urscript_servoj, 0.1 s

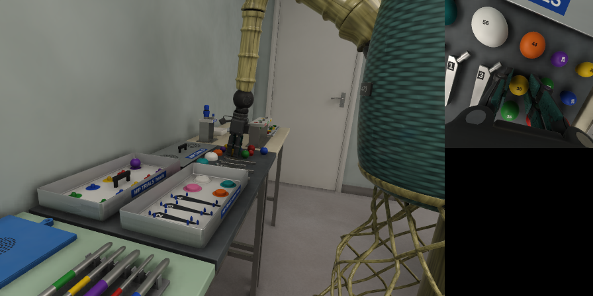R joints 132 21 -19 124 -56 4 34, 540 -466 26, 13 -1 -99, -11 -99 0, 32. Torso joints 705. Base. Camera 403 613 320, 17 -95 -25, -98 -18 4
servoj([2.3112, 0.3710, -0.3368, 2.1714, -0.9776, 0.0752, 0.5950])
rq_move(182)
set_torso([0.705])
set_base([0.000, 0.000, 0.0000])

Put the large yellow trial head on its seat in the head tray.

servoj([2.3185, 0.3730, -0.3360, 2.1738, -0.9785, 0.0693, 0.5943])
rq_move(185)
set_base([0.000, 0.000, -0.0004])
